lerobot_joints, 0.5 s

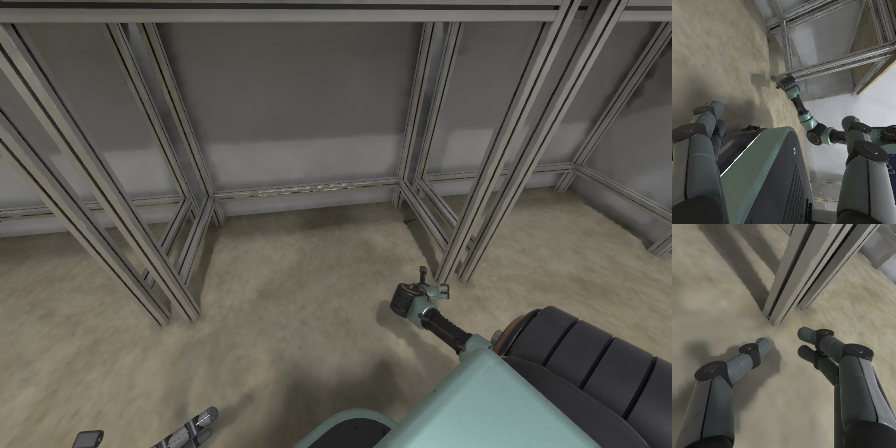R joints -13 32 90 -27 -77 158, 360 -617 76, 10 -84 -54, -83 -37 42, 30, tips 0 -24 146, 12 23 146, -12 23 147. L joints -23 25 136 91 -69 96, 317 63 315, 16 -96 -24, -30 -28 91, 126, tips 0 75 145, 12 -74 147, -12 -74 147. Torso joints 26. Base. Head -34 40. Camera 123 -47 798, 63 -43 -65, -56 -83 0
{"right_j1.pos": -13.4, "right_j2.pos": 31.5, "right_j3.pos": 89.7, "right_j4.pos": -27.5, "right_j5.pos": -76.8, "right_j6.pos": 158.0, "right_grip.pos": 24, "right_thumb_x.pos": 0.0, "right_thumb_y.pos": -23.9, "right_thumb_z.pos": 145.5, "right_index_x.pos": 11.5, "right_index_y.pos": 22.9, "right_index_z.pos": 146.4, "right_middle_x.pos": -11.5, "right_middle_y.pos": 23.2, "right_middle_z.pos": 146.6, "left_j1.pos": -23.0, "left_j2.pos": 25.2, "left_j3.pos": 135.5, "left_j4.pos": 91.0, "left_j5.pos": -69.2, "left_j6.pos": 96.4, "left_grip.pos": 100, "left_thumb_x.pos": 0.0, "left_thumb_y.pos": 75.1, "left_thumb_z.pos": 145.5, "left_index_x.pos": 11.5, "left_index_y.pos": -74.0, "left_index_z.pos": 146.6, "left_middle_x.pos": -11.5, "left_middle_y.pos": -74.0, "left_middle_z.pos": 146.6, "t1.pos": 26.4, "forward.pos": 0.0, "left.pos": 0.0, "turn_left.pos": 0.0, "pan.pos": -34.4, "tilt.pos": 40.1}

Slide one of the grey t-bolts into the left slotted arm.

{"right_j1.pos": -13.5, "right_j2.pos": 31.5, "right_j3.pos": 89.6, "right_j4.pos": -27.4, "right_j5.pos": -76.6, "right_j6.pos": 158.0, "right_grip.pos": 24, "right_thumb_x.pos": 0.0, "right_thumb_y.pos": -24.1, "right_thumb_z.pos": 145.6, "right_index_x.pos": 11.5, "right_index_y.pos": 23.3, "right_index_z.pos": 146.5, "right_middle_x.pos": -11.5, "right_middle_y.pos": 23.4, "right_middle_z.pos": 146.8, "left_j1.pos": -23.1, "left_j2.pos": 25.3, "left_j3.pos": 135.6, "left_j4.pos": 91.0, "left_j5.pos": -69.1, "left_j6.pos": 96.4, "left_grip.pos": 100, "left_thumb_x.pos": 0.0, "left_thumb_y.pos": 75.2, "left_thumb_z.pos": 145.4, "left_index_x.pos": 11.5, "left_index_y.pos": -74.1, "left_index_z.pos": 146.5, "left_middle_x.pos": -11.5, "left_middle_y.pos": -74.1, "left_middle_z.pos": 146.5, "t1.pos": 26.4, "forward.pos": 39.3, "left.pos": -16.1, "turn_left.pos": 0.0, "pan.pos": -34.3, "tilt.pos": 40.1}
